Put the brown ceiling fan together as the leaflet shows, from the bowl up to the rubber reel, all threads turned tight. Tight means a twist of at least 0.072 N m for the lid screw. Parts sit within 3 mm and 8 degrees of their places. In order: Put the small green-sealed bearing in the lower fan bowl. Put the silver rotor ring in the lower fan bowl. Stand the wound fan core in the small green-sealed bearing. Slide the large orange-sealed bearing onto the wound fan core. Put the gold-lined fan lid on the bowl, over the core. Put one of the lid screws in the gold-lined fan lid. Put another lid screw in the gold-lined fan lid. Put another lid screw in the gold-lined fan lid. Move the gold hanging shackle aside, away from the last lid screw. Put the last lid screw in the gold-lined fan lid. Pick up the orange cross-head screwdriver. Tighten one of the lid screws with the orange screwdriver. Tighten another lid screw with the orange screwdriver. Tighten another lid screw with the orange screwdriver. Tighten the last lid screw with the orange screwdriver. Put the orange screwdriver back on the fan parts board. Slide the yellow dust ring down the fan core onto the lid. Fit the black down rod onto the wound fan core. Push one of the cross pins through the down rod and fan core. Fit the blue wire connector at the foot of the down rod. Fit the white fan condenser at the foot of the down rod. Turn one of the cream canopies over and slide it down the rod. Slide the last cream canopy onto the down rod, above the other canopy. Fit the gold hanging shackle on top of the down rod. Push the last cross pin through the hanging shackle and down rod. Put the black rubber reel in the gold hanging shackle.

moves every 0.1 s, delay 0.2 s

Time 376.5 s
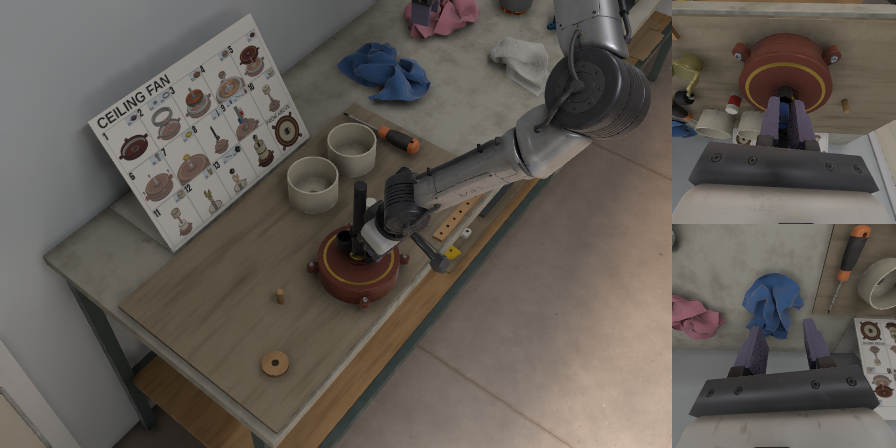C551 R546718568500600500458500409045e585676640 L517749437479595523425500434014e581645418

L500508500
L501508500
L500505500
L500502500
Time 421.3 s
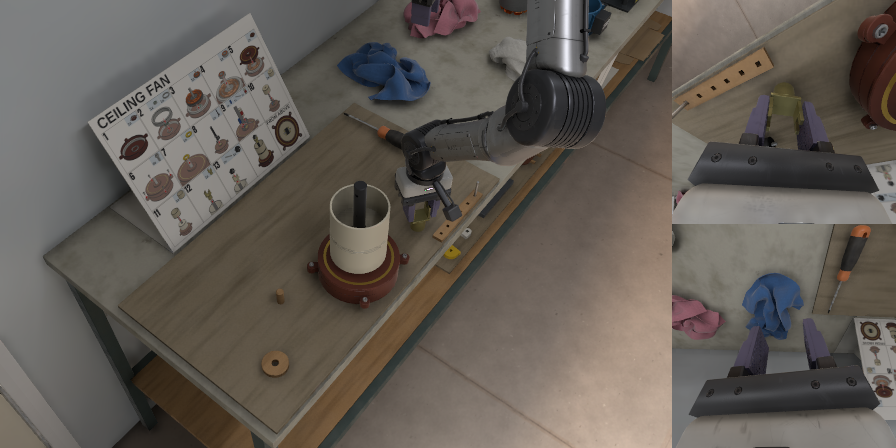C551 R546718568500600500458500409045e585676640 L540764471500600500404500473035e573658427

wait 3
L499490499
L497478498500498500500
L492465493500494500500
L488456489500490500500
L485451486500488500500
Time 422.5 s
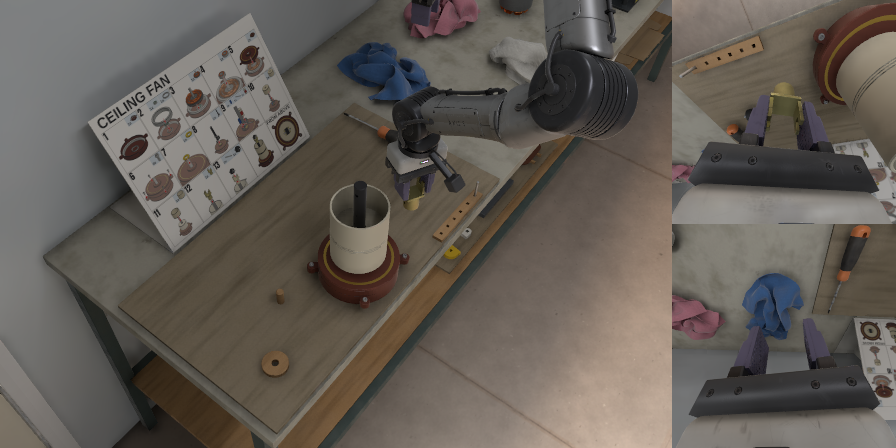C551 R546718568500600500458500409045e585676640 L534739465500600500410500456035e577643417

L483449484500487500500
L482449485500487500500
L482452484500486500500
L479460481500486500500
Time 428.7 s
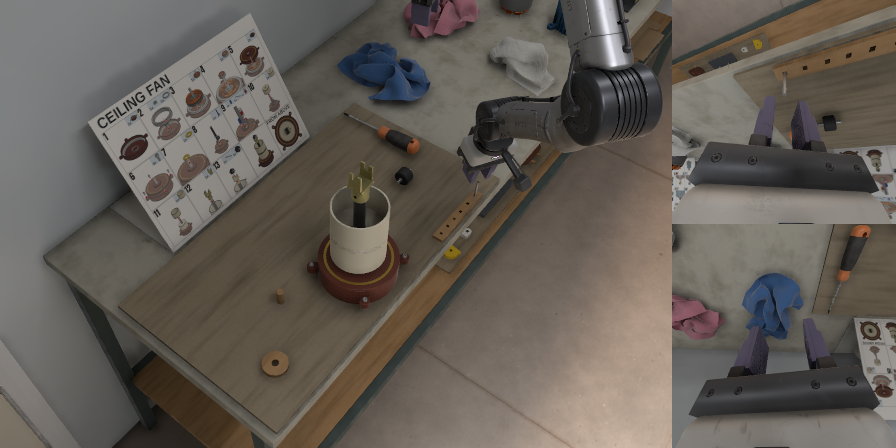C551 R546718568500600500458500409045e585676640 L570759493492598519407500462023e591656428

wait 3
L500500501506500502494
L500500503513500505500
L500500502519500508500
L500500501524500510500
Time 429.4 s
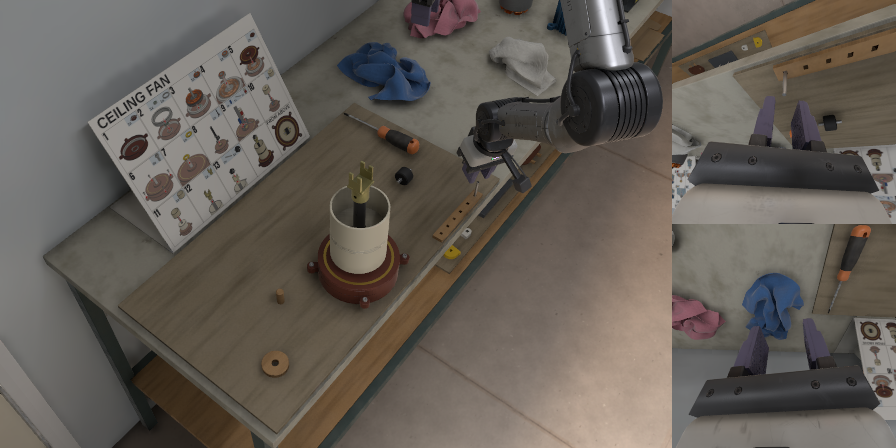C551 R546718568500600500458500409045e585676640 L570759493491597521407500462023e591656428

L500502500523500509500
L501505499518500507500
L501507500511500504500
L501507500
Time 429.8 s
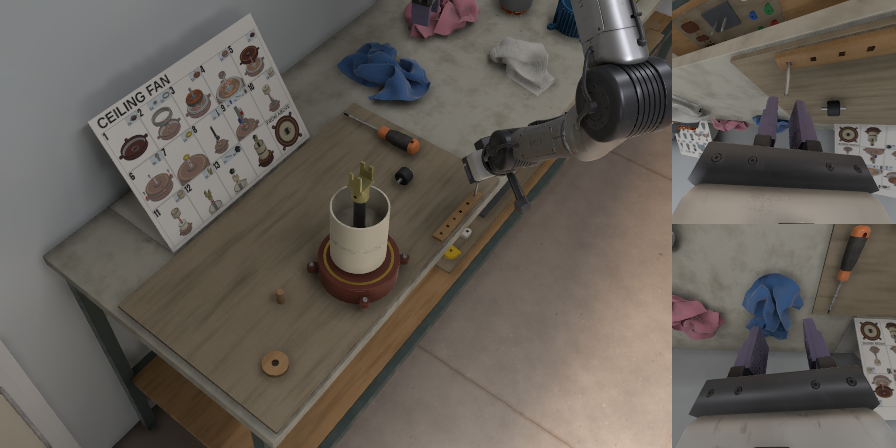C551 R546718568500600500458500409045e585676640 L569759494479583552407500462017e596653427

hold
L500501500500500501482
hold
hold
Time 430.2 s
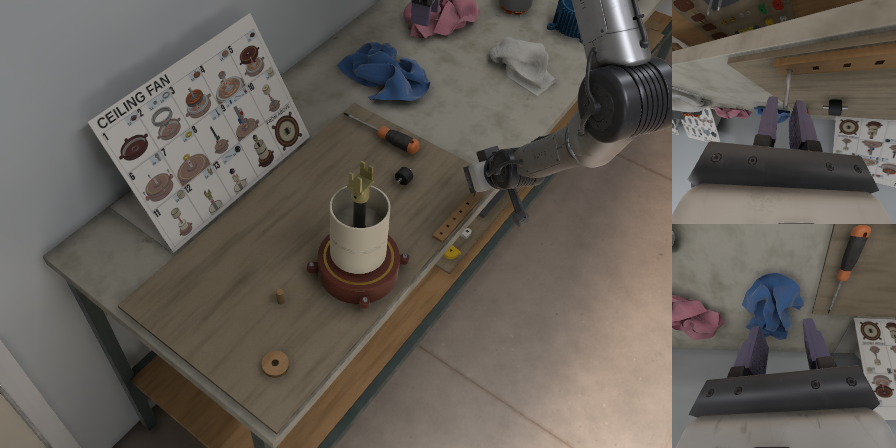C551 R546718568500600500458500409045e585676640 L570762494476577559407500462017e597655429

hold
hold
hold
hold
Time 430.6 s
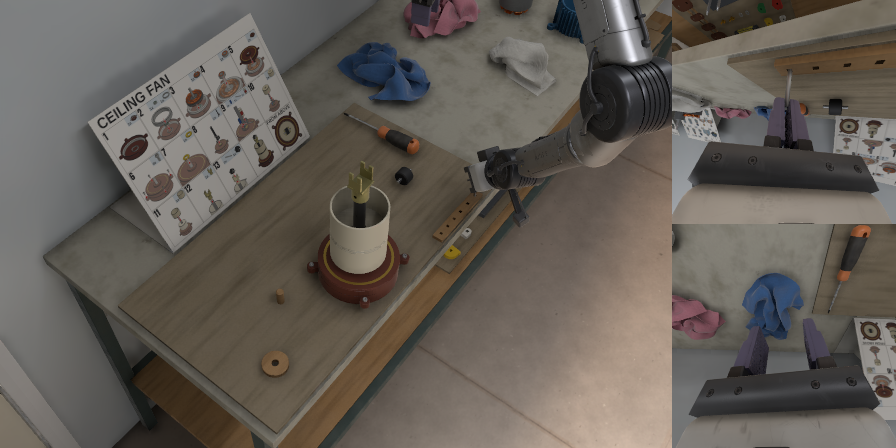C551 R546718568500600500458500409045e585676640 L570762494475577560407500462004e598655429

hold
L498491499498501500500
L495482497495502502500
L485476490487505506500
L478474485479508509500
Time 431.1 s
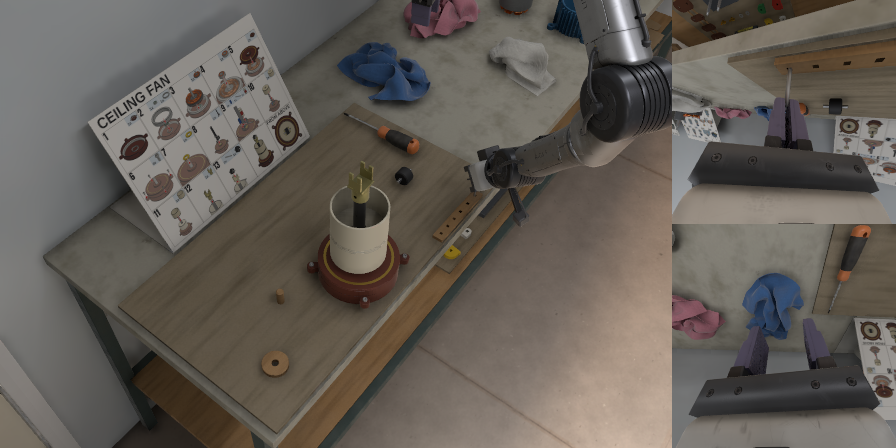C551 R546718568500600500458500409045e585676640 L570760494476577559407499463003e597654428

L472474481474510511500
L469474479472511511500
L469473480470512510500
L469473479469513508500
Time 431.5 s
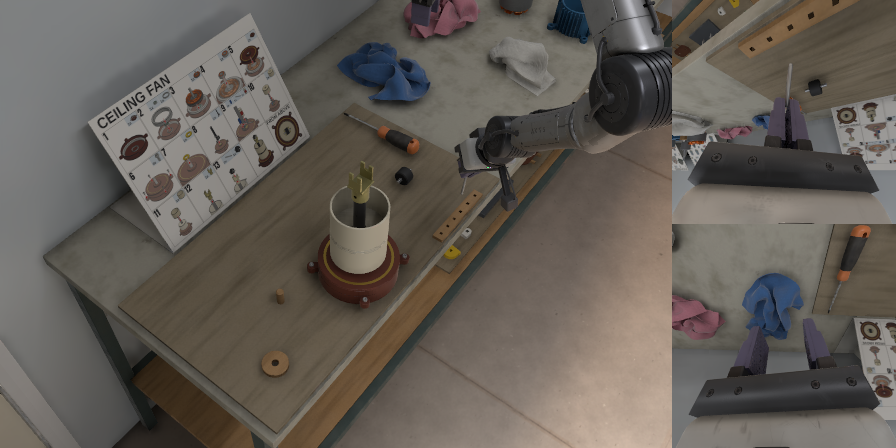C551 R546718568500600500458500409045e585676640 L561749487471588537405479477003e597646423

L470473479469513506500
L469472479469512505500
L469472480469512503500e484507500
L469472480468512502500e482510501
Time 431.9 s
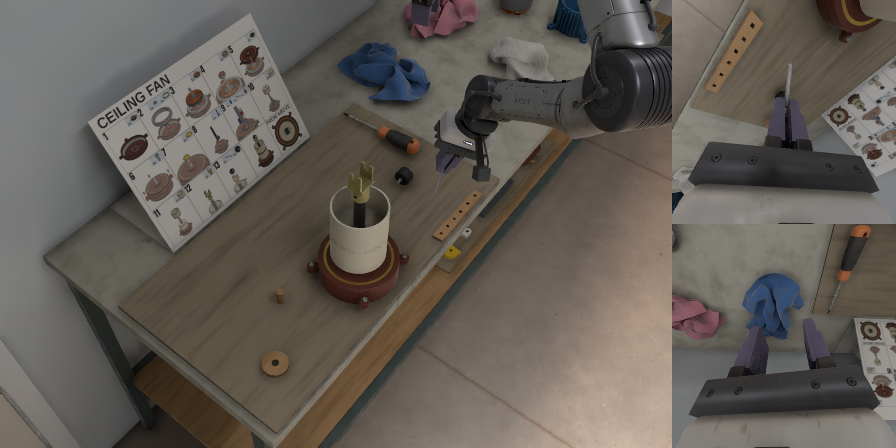C551 R546718568500600500458500409045e585676640 L547737478464593501407464509003e593643420

L469471479468511501500
L470471480468511499500
L471472480469510497500
L473475482471508497500
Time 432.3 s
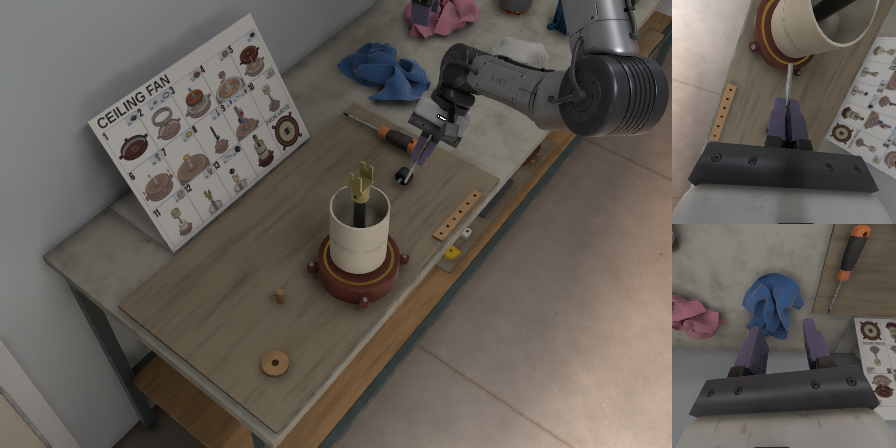C551 R546718568500600500458500409045e585676640 L535726470458586470412471538003e586647420

L480485485480505498500
L487496489489502499500
L492502492495501499500
L495505495
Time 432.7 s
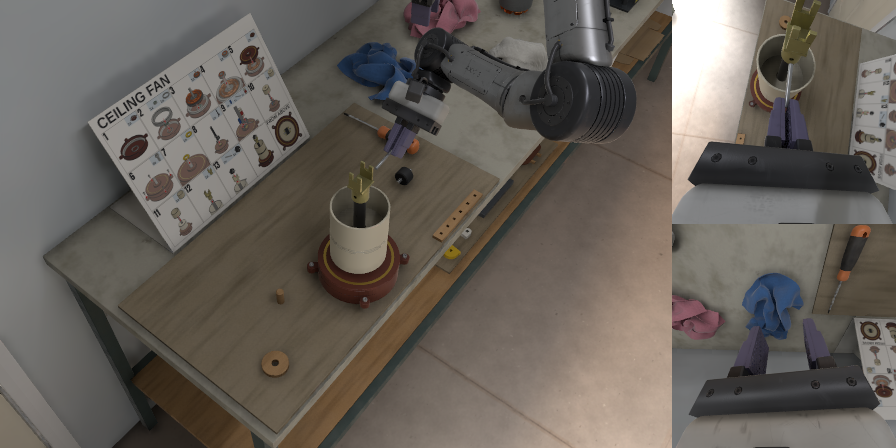C551 R546718568500600500458500409045e585676640 L523714461455566440418497558003e579651422

L498504498
hold
hold
hold
